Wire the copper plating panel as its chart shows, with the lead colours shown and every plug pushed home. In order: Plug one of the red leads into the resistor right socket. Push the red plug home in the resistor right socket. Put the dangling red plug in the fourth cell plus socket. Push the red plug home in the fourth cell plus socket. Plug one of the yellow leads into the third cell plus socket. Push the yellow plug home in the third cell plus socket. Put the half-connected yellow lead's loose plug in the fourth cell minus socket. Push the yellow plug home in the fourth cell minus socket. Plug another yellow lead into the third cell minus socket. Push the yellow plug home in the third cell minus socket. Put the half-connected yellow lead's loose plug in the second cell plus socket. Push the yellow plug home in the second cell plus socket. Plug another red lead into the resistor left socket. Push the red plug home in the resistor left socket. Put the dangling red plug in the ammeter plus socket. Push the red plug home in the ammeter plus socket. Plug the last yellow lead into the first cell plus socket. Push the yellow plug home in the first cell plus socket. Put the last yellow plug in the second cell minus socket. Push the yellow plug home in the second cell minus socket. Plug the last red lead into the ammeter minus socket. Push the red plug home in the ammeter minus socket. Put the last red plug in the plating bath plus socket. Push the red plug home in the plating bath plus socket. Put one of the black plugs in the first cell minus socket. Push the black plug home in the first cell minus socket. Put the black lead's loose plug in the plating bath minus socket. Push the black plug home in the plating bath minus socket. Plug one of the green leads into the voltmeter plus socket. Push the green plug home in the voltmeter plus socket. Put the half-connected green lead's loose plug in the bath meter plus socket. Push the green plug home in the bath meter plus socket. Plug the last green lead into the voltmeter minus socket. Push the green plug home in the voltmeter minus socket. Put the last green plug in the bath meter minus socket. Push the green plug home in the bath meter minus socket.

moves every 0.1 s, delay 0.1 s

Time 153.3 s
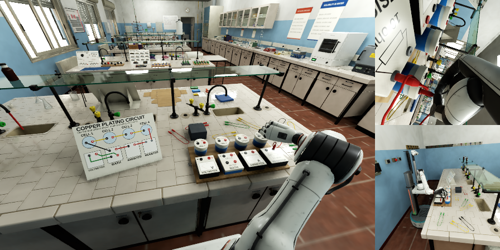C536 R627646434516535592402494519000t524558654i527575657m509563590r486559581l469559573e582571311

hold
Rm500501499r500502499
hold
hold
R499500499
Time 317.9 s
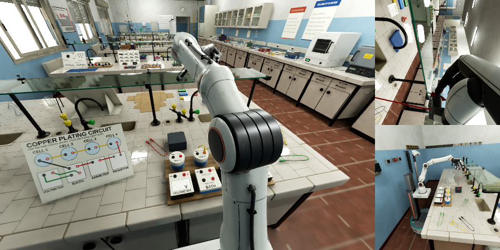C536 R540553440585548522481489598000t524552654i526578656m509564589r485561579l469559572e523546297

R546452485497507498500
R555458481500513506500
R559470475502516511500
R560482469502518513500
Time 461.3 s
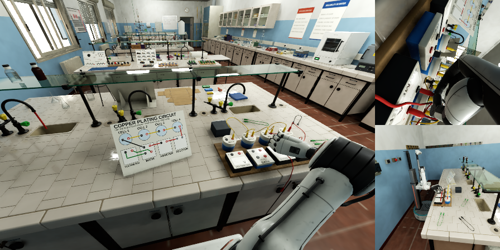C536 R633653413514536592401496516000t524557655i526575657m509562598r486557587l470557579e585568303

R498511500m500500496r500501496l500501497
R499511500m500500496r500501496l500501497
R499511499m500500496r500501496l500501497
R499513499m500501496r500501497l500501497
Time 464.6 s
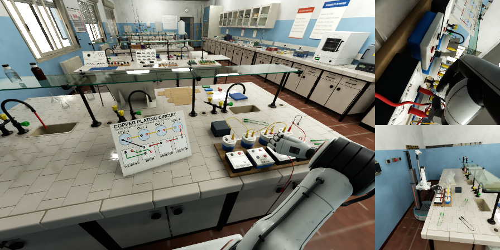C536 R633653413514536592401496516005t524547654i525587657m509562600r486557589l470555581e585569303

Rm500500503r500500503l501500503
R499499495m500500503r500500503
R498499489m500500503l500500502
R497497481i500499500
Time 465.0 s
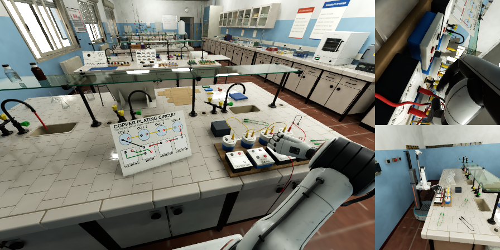C536 R633653411514536592401496516007t524546655i525587657m509561604r486557593l470555584e585568301

R496494473t500501500
R494486461
R493477451500498499500
R500476448500494498500
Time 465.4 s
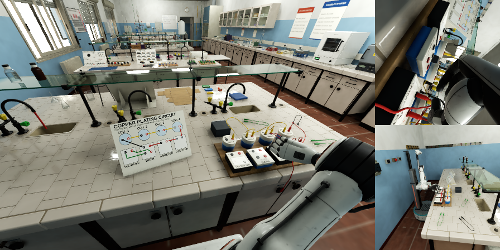C536 R631649397514536592401497517006t524547655i525587657m509561605r486557594l470555585e580560292

R510482452499489498500
R518506459499487498500
R520534466499487498500
R519553472500488499500
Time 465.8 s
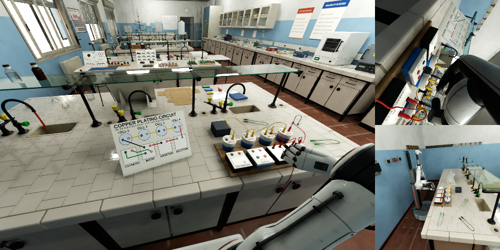C536 R637650376500535594400501499006t524547655i525587657m509561605r486557594l470555585e588565288

R517559475501490500500
R514562478501492501500
R511562481501494501500
R509561484501496500500
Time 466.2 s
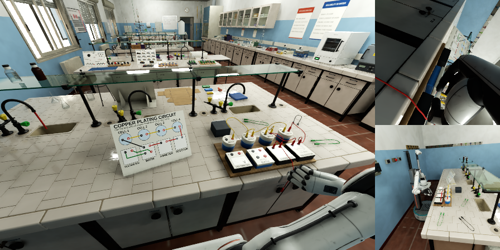C536 R642676366487533593401500486006t524547655i525587657m509561605r486557594l470555585e605585289

R508558487501497500500
R505550491500498500500
R503541493500498500500
R502533494
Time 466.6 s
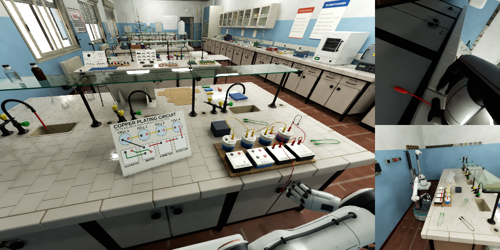C536 R645697361481531593402499481006t524547655i525587657m509561605r486557594l470555585e613605289

R502527495
R501516497499500499500
hold
hold
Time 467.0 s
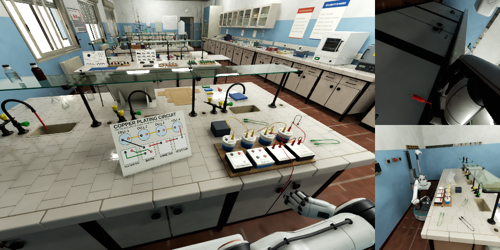C536 R645705360481531593402499480006t524547655i525587657m509561605r486557594l470555585e615611289

hold
R498509510
R497518520
R496520524
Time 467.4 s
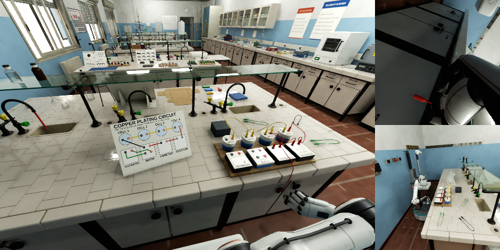C536 R645708363481531593402499480006t524547655i525587657m509561605r486557594l470555585e615615292

R496516522
R496511517
R497507512
R499502506
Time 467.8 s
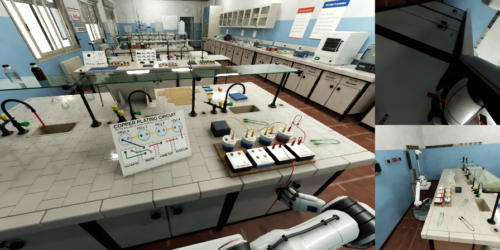C536 R643714371480531593402499480006t524547655i525587657m509561605r486557594l470555585e615621296

R499500501
hold
hold
Rt500502500i500497500
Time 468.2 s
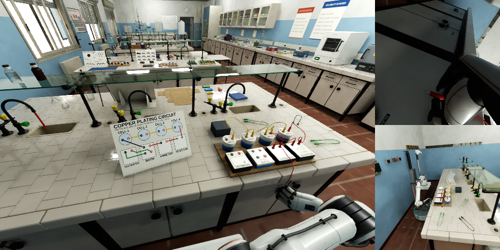C536 R643715372481532593402499480006t524547655i525587657m509561605r486557594l470555585e615620296

Rt500505500i500495500
Ri500495500
Rt500504500i501494500
Rt500503500i501494500
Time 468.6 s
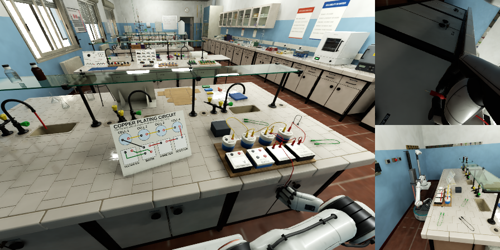C536 R643715372481532593402499480000t524551655i526582657m509561605r486557594l470555585e615620296

Rt500500499i500498499
Rt501504497i501496497m500501498r500501497l501501497
Rt501507495i501494495m500500495r500500496l501501496
Rt501508496i501493496r500500496
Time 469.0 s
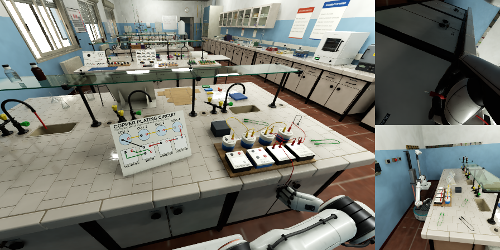C536 R643715372481532593402499480000t524552654i526579656m509562602r486557591l470556582e615620296

Rt501509496i501492496m500500495r500500496l501501496
Rm500500496r500500496
Rm500500496r500501496l501501497
Rm500500496r500501496l500501497
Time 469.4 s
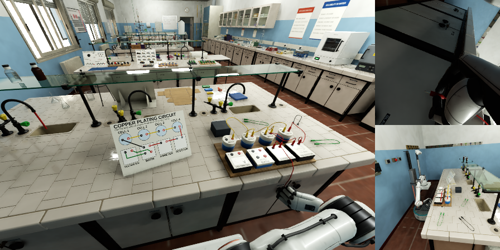C536 R643715372481532593402499480000t524552654i526579656m509562597r486557586l470557578e615620296

Rm500500496r500501496l500501497
Rm500500496r499501496l500501497
Rm500501496r499501497l500501497
R500496495
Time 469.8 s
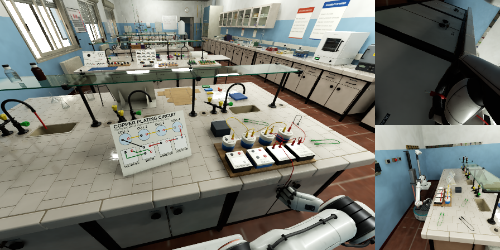C536 R643715372481532593402499480000t524552654i526579656m509562592r486558582l470558574e615620296

R502492489t502508497m500502498r500502498l500501498
R503484483500501499500
R502475481
R500458482499502499500
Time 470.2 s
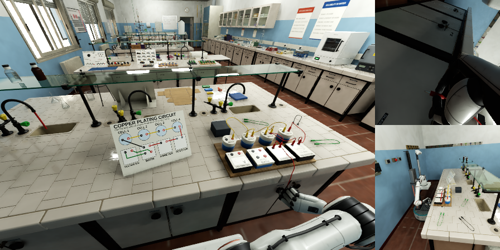C536 R645710367483532593402500482000t524552654i526579656m509564589r486560580l469560572e614613292

R498444486499502499500
R495435494499502499500
R492434501498502500500
R486436511498503500500
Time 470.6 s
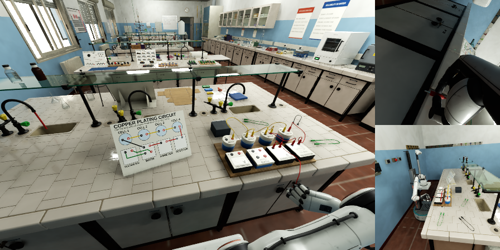C536 R644686362488534593401502487000t524552654i526579656m509564589r486560580l469560572e607588288

R480439520499504500500
R476441527499505500500
R474443531499506500500
R472445533500506501500
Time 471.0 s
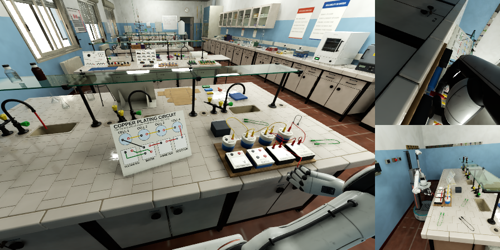C536 R637660371497537593400503495000t524552654i526579656m509564589r486560580l469560572e590567288

R471447534500506502500
R469455539501507503500
R466465543502507503500
R466482546502507503500
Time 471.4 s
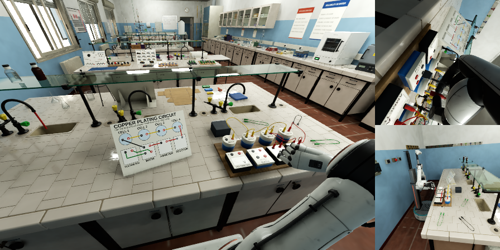C536 R625640388506537593400500507000t525552654i526579656m509564589r486560580l469560572e574555289

R468497546501507504500
R475511538501505503500
R481519527501503502500
R487522516501502502500
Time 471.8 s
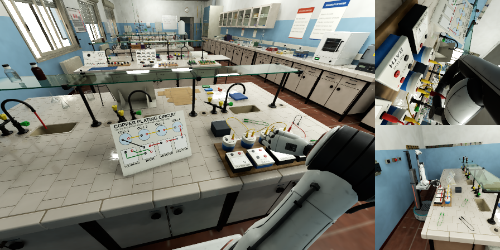C536 R614640405513538592401496516000t525552654i526579656m509564589r486560580l469560572e569554294

R492520510501502501500
R496512504
R498504501
hold
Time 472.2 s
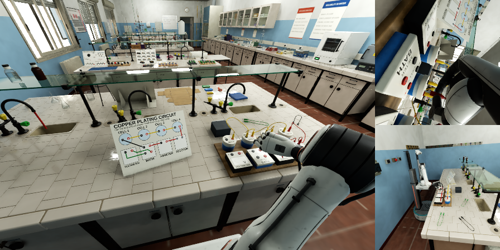C536 R611647409514537592402494518000t525552654i526579656m509564589r486560580l469560572e570556297

hold
hold
R499501499
R499504499
R499505499
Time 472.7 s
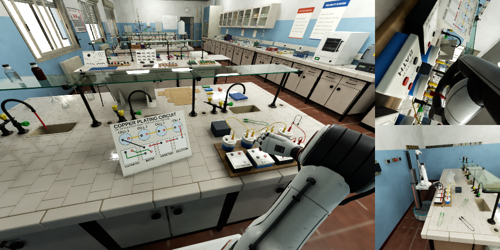C536 R611648409514537592402494518000t525552654i526579656m509564589r486560580l469560572e571556297

R499505499500499499500
R499504499
R499504499
R499504499
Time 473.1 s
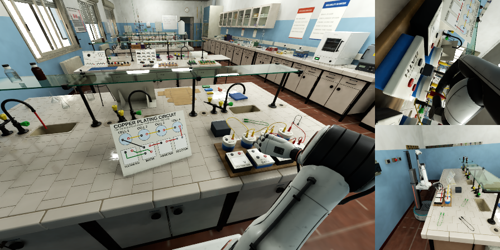C536 R611651409514537592402495517000t525552654i526579656m509564589r486560580l469560572e572557298

R499505499500500499500
R499505499
R499505499
R499504499
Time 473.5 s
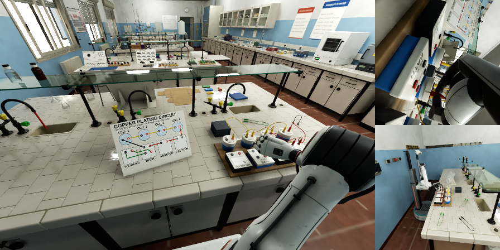C536 R611653409514537592402496517000t525552654i526579656m509564589r486560580l469560572e573558299

R499504500
R499505500
R499505499
R499503499
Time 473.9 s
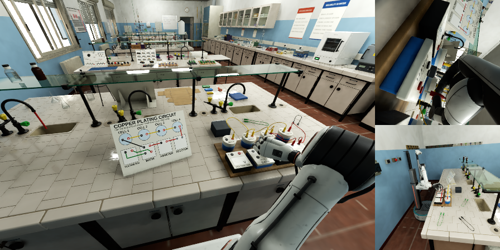C536 R610656409514537592401496517000t525552654i526579656m509564589r486560580l469560572e574559299

R499502499
R499503499
hold
R499502500
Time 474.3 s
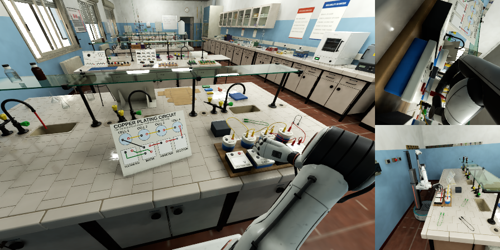C536 R610657409514537592401496517000t524552654i526579656m509564589r486560580l469560572e574559300

R499502500
R499502499
R499502499
hold
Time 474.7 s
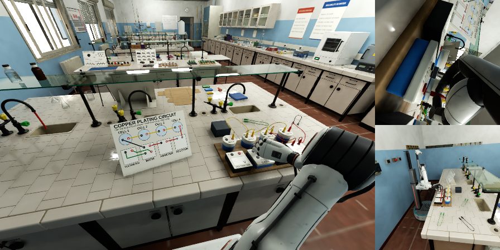C536 R610658409514537592402496517000t524553654i526579656m509564589r486560580l469560572e574559300

hold
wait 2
R499503499
R499504499
R499505500
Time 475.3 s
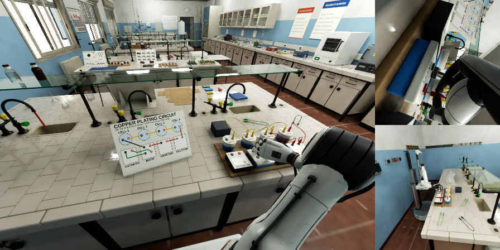C536 R610658409514537592402496517000t524553654i526579656m509564589r486560580l469560572e575560300

R500505500
R499506499
R499506499
R499505500
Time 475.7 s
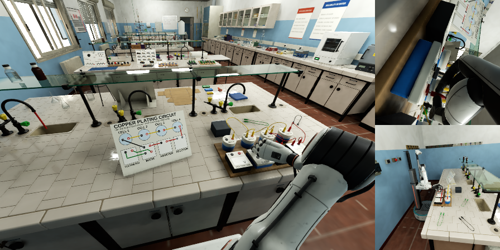C536 R611660409514537592402496517000t523553654i526579656m509564589r486560580l469560572e575560301

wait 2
R499502500t501504499i501496499
R499501500t501500500i500499500
R499500501t500499500i500501500
R499498501t501498500i500502500
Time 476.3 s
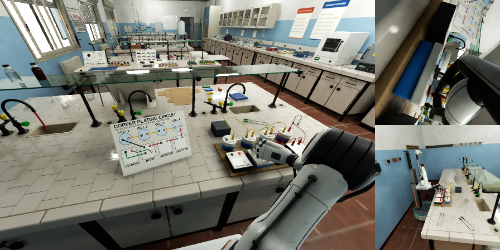C536 R610660409514538592402496517000t523551654i526580656m509564589r486560580l469560572e575560301

R499490500i500502500
R499482499t500499500
R498479497t499499500
R498481497
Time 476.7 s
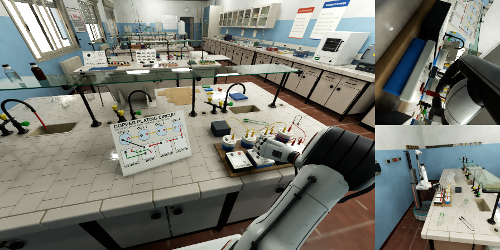C536 R610654408514537592402496517001t524550654i526581656m509564589r486560580l469560572e573558299

R499488498i500501500m500499502r500499502l500499502
Rt501500500i500502500m500499508r500496504
Rm500497510r500498508l501497507
Rm499499510r500499506l501498504
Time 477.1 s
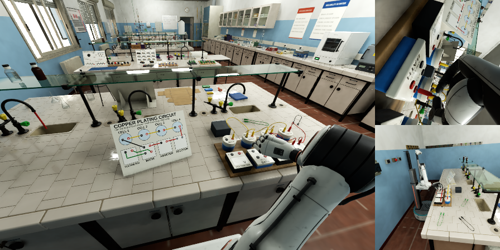C536 R610651408514537592402496517001t524550654i526583656m509561598r486557586l469557577e571556298

Rt500500501m499500507r500500504l501498507
Rt500503501i500498501m500501506r500500507l501499507
Rt500505500i500496500
Rt500505500i500495500
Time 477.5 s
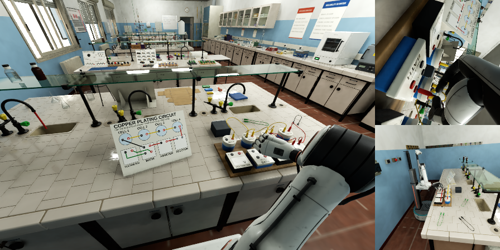C536 R610651408514537592402496517000t524553655i526582657m509562605r486557593l470555584e571556298

R499500499t500504500i500495500
Rt500503500i500495500
R499501499t500503500i501495500
R499503499t500504500i501495499
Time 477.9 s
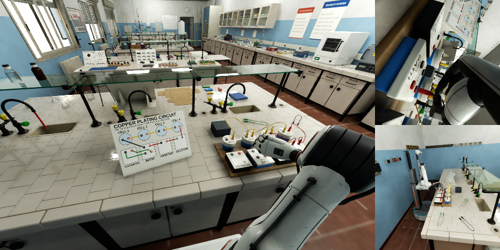C536 R610652408514537592402496517000t524556655i526576657m509562605r486557594l470556585e572557298

R499505499t500504500i501494499
R499506499t501505499
R499507500t502503498i501496498l500500499
R499508500t503507496i501493496m500500496r500500497l500500497
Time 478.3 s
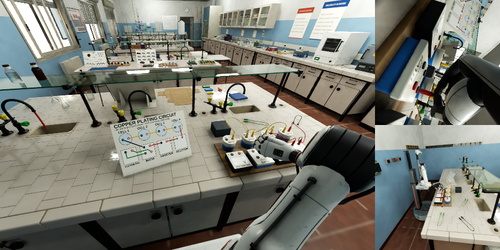C536 R610653408514537592402496517000t522557656i527575658m509562606r486557594l470556585e572557298

R499509499t504510495i502490494m500499495r500500496l501500496
R499511499t503511495i502489494r500500496l501501496
R499511499m500500495r500500496l501501496
R499511499499499500500m500500495r500500496l501501496
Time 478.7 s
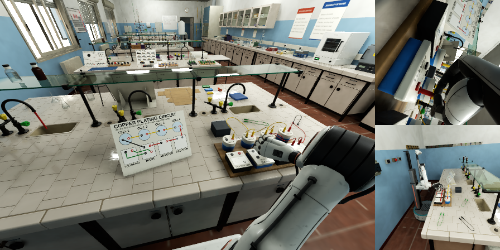C536 R611654408514536592402496517000t522557655i527575657m509561600r486557589l470557580e573558299

R499513500m500500496r500501496l500501497
R499515500m500500496r499501496l500501497
R500500501500500500500m500500496r499501496l500501497
Rm500500496r500501496l500501497
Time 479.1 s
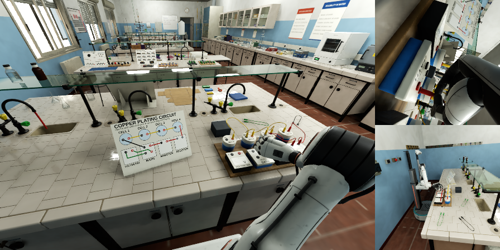C536 R611653408514537592401495516000t523557655i527575658m509562593r486558583l470558575e573558299

Rm500501496r500501497l500501497
Rr500502498
Rm500502498r499502498l500501499
hold
R499501500r499502499
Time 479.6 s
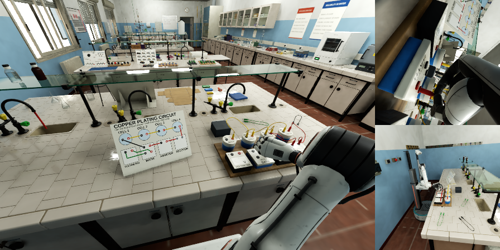C536 R611654408514537592401495516000t523557655i527575658m509564589r485561580l469560572e573558299

R499500500
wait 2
Rt503510495i502490494
Rt502504496i500497496m500499503r500499502l501499502
Rt501492499i498509498m499499508r500497509l501497507
R499500499t501484500i497517499m500496512r500498507l501498507
Rt502482501i498517501m500499507r500498510l500499504
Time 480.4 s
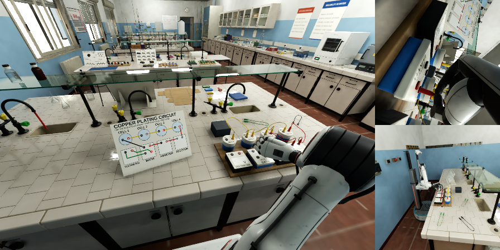C536 R610654408513537592401495516001t524550654i525584656m509561597r485558587l469557579e573558299

Rt501489501m500500503r500499507l500500502
Rt500496500m499501505r500498504l500500502
Rr500500502l500500502
Rl501500502
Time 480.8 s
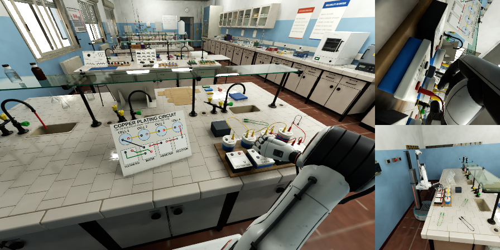C536 R611654408514537592401495516017t524539655i524594657m508561604r486557593l469557581e573558299

Rl501500502
R499499499i500499500
R499498493l500499501
R498496485l500499501
R497493476
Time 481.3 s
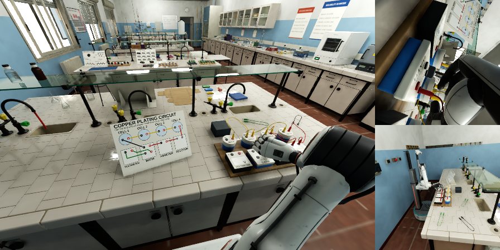C536 R610653405514537592401495516017t524539655i524594657m508561605r486557594l469556584e572557297

R495490468l501499501
R493481459500498500500
R491471456500497500500
R494466468500494499500
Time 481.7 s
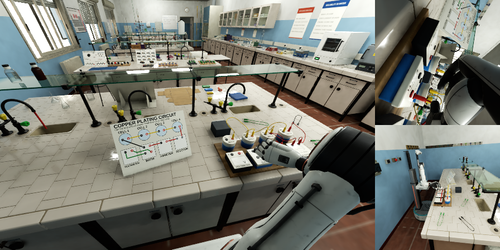C536 R608647391513536592401495515017t524539655i524594657m508561605r486557594l470555584e566550287

R497466483500492499500
R500471493499492500500
R500477497499493500500
R500487499500495500500
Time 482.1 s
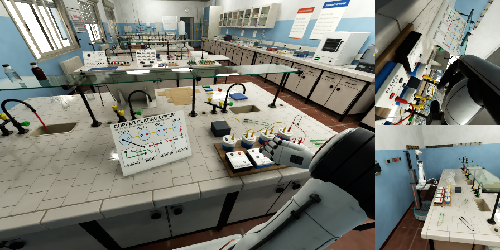C536 R607634383504536593400497506017t524539655i524594657m508561605r486557594l470555584e562548284

hold
hold
hold
R499499500
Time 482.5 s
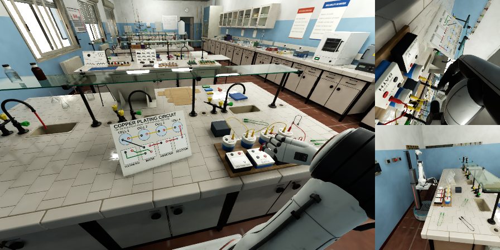C536 R607632383501536593400497503017t524539655i524594657m508561605r486557594l470555584e563548284

hold
B500499500
B500495500
B500489500
B500482500
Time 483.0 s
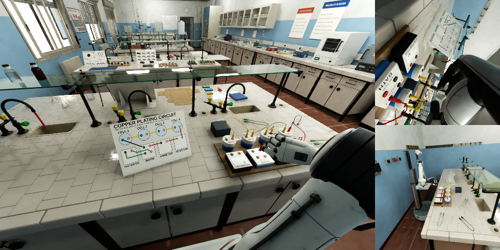C536 R607631384501536593400497503017t524539655i524594657m508561605r486557594l470555584e564548284

B500476500
B500471500
B500466500
B500460500
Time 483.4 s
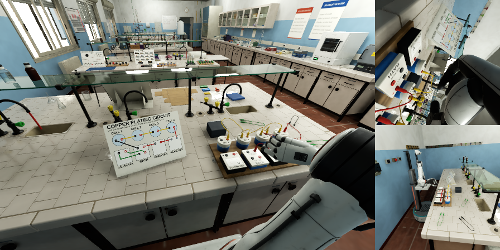C536 R607631384501536593400497503017t524539655i524594657m508561605r486557594l470555584e565548284

B500455499
B500450499
B500446500
B500443500
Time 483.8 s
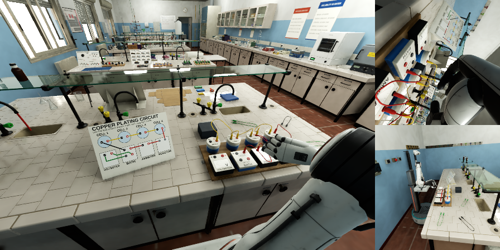C536 R607631383501536593400497503017t524539655i524594657m508561605r486557594l470555584e563548284

B500439500
B500436500
B501434499
B501431499
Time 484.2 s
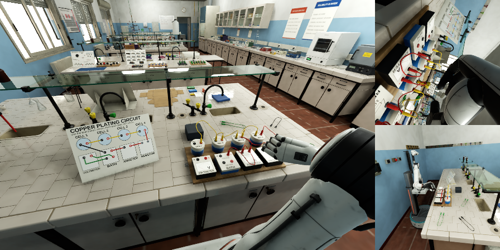C536 R607631384501536593400497503017t524539655i524594657m508561605r486557594l470555584e566548285

B500429500
B500428500
B500427499
B500427499
